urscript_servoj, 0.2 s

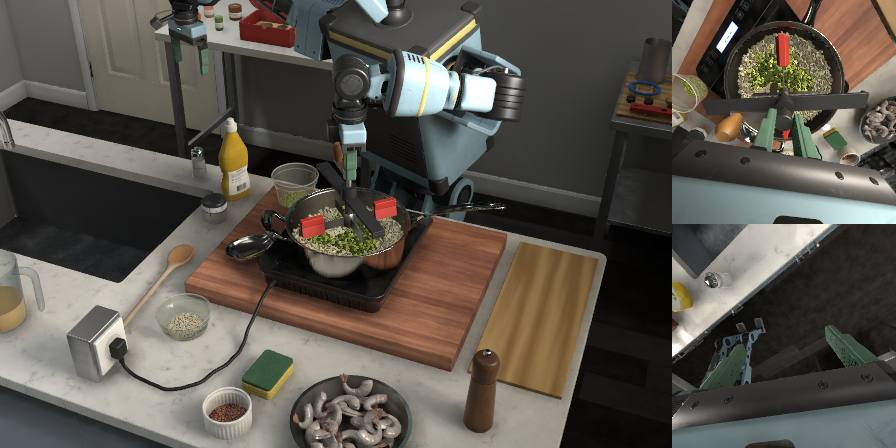R joints 27 105 4 111 110 -98 22, 339 -485 249, 0 0 -100, 0 -100 0, 110. L joints 139 44 -105 87 -67 100 5, 498 280 297, -1 -1 -100, 61 80 -2, 23. Torso joints 479. Base. Camera 1527 1280 1152, -58 -59 -57, -71 70 0
servoj([0.4670, 1.8344, 0.0772, 1.9440, 1.9115, -1.7138, 0.3856]) # right
rq_move(0) # right
servoj([2.4195, 0.7702, -1.8239, 1.5207, -1.1635, 1.7388, 0.0845]) # left
rq_move(203) # left
set_torso([0.479])
set_base([0.000, 0.000, 0.0000])

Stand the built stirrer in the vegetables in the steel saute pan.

servoj([0.4714, 1.8333, 0.0755, 1.9447, 1.9112, -1.7157, 0.3858]) # right
servoj([2.4014, 0.7862, -1.8467, 1.5569, -1.1763, 1.6951, 0.0933]) # left
rq_move(254) # left
set_base([0.000, 0.000, -0.0001])
